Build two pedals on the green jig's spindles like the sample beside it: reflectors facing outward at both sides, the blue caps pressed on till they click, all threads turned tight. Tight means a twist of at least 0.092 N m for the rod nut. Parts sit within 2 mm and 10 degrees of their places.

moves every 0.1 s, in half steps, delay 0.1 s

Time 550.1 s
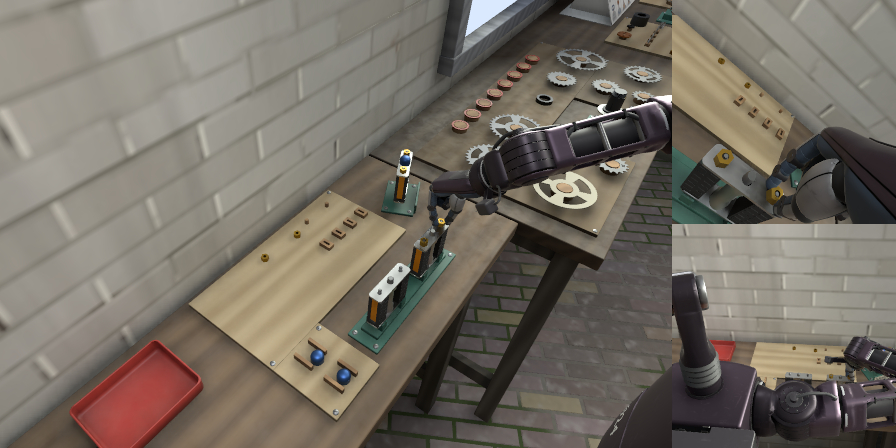C544 R547641397499600501427499569000t504533604i521546606m506538558r491535552l482534547e631582382

Rt509506499
Rt509507498i497493497
Rt509508497
Ri497492496
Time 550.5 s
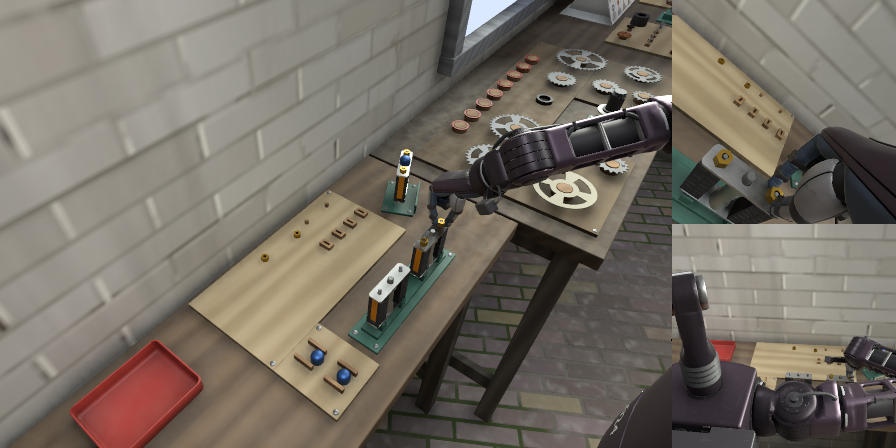C544 R547641397499600501427499569000t507531605i518548606m506538558r491535552l482534547e631582382

Ri497491496
Rt507510496
hold
Rt503499500i499501500
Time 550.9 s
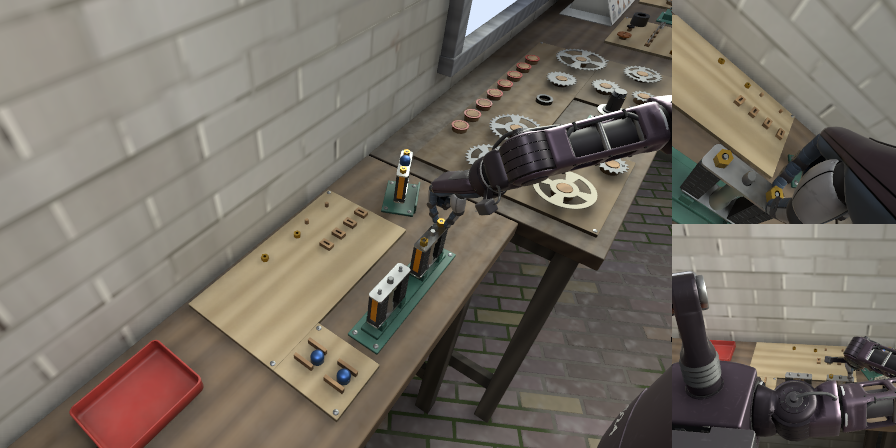C544 R547641397499600501427499569002t511529605i514550606m506538558r491535552l482534547e631582382

Rt502496500i499504500
Rt502496500i499504500
Rt498497500i502503500
Rt493500500i507500500
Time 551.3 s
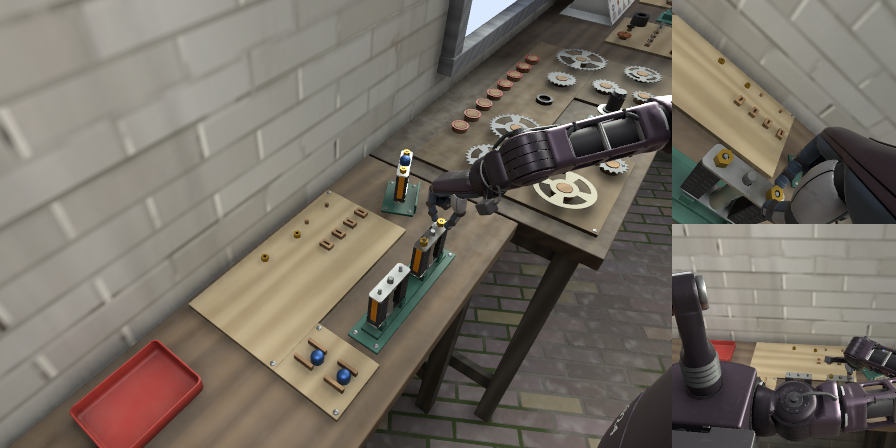C544 R547641397499600501427499569008t514526605i513553606m506538558r491535552l482534547e631582382

Rt489503500i510497500
Rt490505500i509495500
Rt496507499i503494499
Rt503509499i497491498
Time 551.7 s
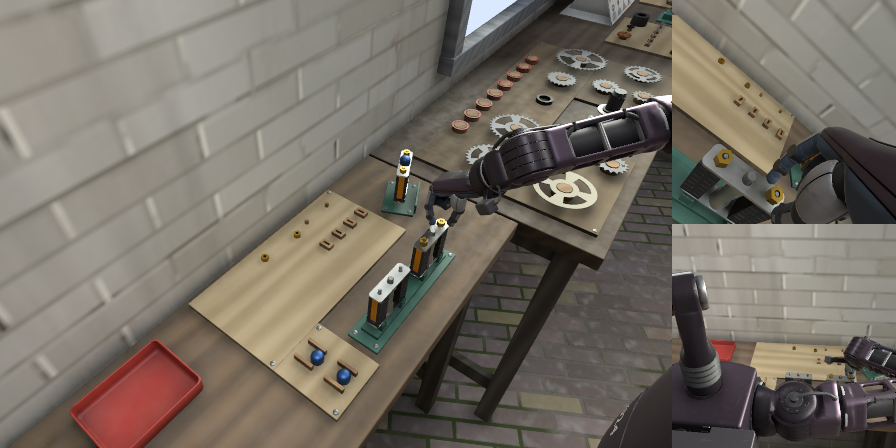C544 R547641397499600501427499569002t502529605i524549606m506538558r491535552l482534547e631582382

Rt508511498i494489497
Rt510506499i496493498
hold
Rt509506499i498494498
